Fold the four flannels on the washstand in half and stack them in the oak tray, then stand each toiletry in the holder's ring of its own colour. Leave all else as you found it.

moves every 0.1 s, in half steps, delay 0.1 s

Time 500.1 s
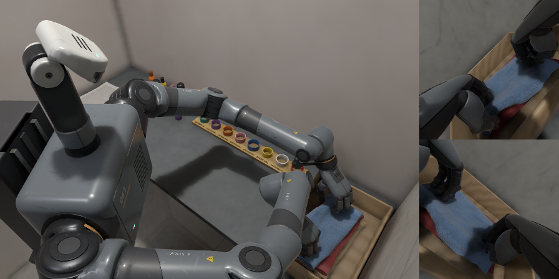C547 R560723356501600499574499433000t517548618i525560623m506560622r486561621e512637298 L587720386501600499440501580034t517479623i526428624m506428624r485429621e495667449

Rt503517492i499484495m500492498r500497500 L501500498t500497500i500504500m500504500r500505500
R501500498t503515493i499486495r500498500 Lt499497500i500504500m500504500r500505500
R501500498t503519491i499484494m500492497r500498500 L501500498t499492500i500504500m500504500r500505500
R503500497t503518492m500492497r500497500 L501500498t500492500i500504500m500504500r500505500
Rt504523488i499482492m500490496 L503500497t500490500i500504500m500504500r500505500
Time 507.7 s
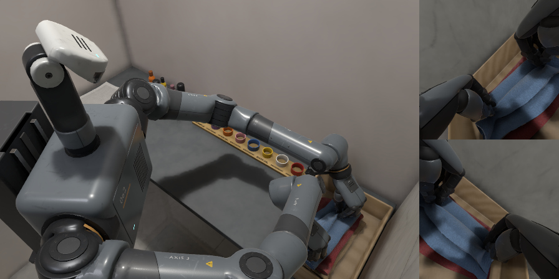C547 R565720351500600500572500431000t517548620i524556623m506559625r487555621e512635295 L594720378500600500440500580000t515460624i524446625m506446626r487449621e502666439

R499492502t500477504i501511501m500507499r499509500 L499494502t502505500i501495499m500496499r499492500
R497490503t500487502i501506501m500503500r500504500 L499492502500498500500t502503499i500498498m500499499r500497500
R499490502t500490501i501508500m500507500r499507500 L499490502t502508499i501492498m500493499r499492500
R499490502t500499500i500502500m500502500r500503500 L499490502t500503500i500497500m500498500r500497500
R499488502t500495500i501506500m500507500r499508500 L499488502t499507501i501493501m500493501r499493500
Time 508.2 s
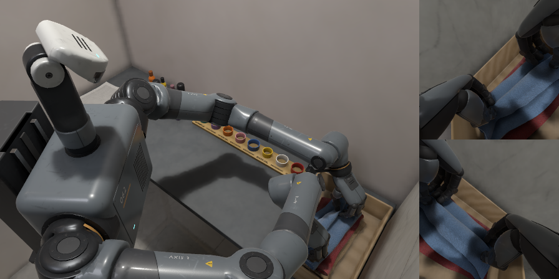C547 R564718351500600500572500431022t517527624i525566625m506566624r486565621e512634295 L594718379499600500439499579011t518467623i525439623m506440624r486440621e502665440

R500488500t500491500i501509500m500509500r499510500 L499488502t499510500i501491501m500490500r499490500
R500490500i501508500 L499490502t500514500i501487500m500486500r499490500
R500490500499502502500 L500490500t500511500m500489500r499489500
R500490500 L498490499
R500490503 L498490499
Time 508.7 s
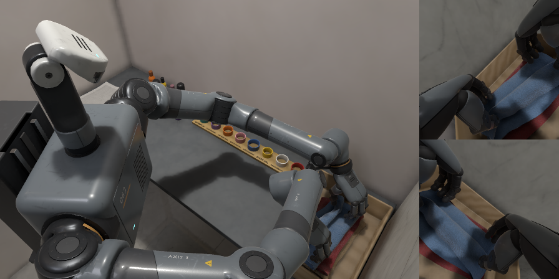C547 R564715351499600500571500430039t517519624i526575625m506575624r485575621e512632295 L594715379499600500439499579039t517481624i526426624m506426625r485426621e502665440

R499490502 L499490502
R499488502 L499488502
R500488500 L500488500
R500490500 L500488500
R500490500 L500490500
